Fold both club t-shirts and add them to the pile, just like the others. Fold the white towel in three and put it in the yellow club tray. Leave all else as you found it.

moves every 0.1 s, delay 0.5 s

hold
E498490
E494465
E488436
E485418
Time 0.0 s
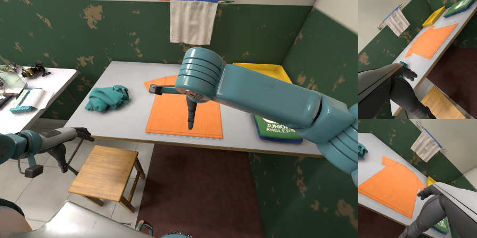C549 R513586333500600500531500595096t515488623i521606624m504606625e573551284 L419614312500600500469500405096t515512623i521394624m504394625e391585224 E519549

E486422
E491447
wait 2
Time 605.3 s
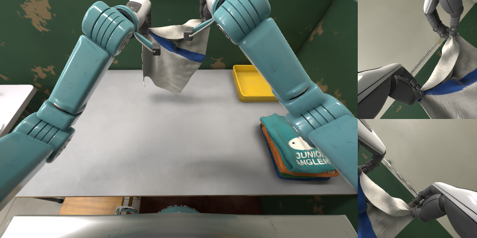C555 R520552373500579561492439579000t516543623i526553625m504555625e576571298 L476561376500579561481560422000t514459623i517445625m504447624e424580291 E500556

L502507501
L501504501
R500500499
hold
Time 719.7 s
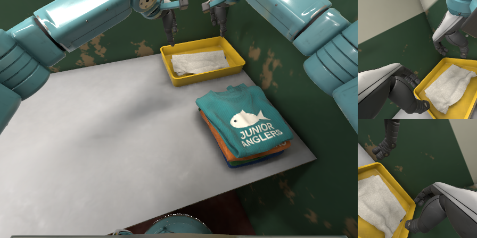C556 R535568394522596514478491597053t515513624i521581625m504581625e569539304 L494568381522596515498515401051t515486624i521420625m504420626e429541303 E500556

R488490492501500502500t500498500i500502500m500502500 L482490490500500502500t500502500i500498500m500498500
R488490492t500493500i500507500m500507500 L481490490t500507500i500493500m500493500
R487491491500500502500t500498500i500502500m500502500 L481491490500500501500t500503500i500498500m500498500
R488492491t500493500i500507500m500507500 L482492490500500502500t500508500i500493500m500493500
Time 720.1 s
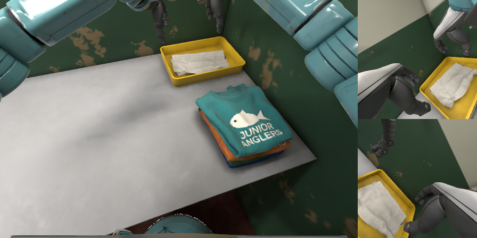C556 R530563392520597514478490597063t515508624i521585625m504586625e568537305 L487563378520597515498516401060t515491625i522416625m504416626e422538302 E500556

R490494492500500501500t500497500i500502500m500502500 L484494491t500503500i500497500m500497500
R493496495t500493500i500507500m500507500 L489496494t500508500i500492500m500492500
R495498497500500501500t500494500i500506500m500506500 L493498496t500507500i499493500m500492500
Ri500506500m500506500
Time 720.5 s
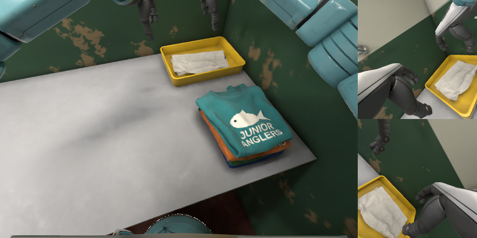C555 R525558388518597516478488597073t515503624i521591626m504591626e568535305 L479558374517597516497516401071t515496625i522410626m504410626e414536300 E500556

hold
Lm500499499
hold
B499500501
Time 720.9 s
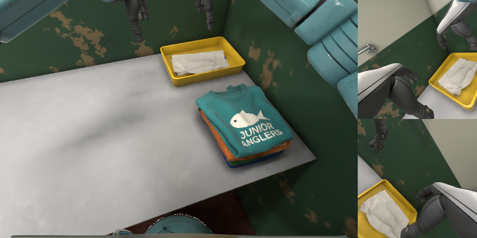C555 R521556385516597516478488597086t515497624i521597626m504597626e568534305 L473556370516597516497516401085t515503625i522403626m504404626e408536297 E500556

B492501505
B479503512
R499498497 B465504520
B454504527
B447505532
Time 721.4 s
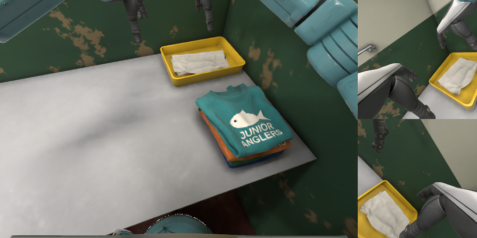C556 R520556385516598516478488597094t515493624i522601626m504601626e568534305 L473556370516598516497516401093t515507624i521399626m504399625e408535297 E500556

B443505534
B444505534
B450505531
B459504525
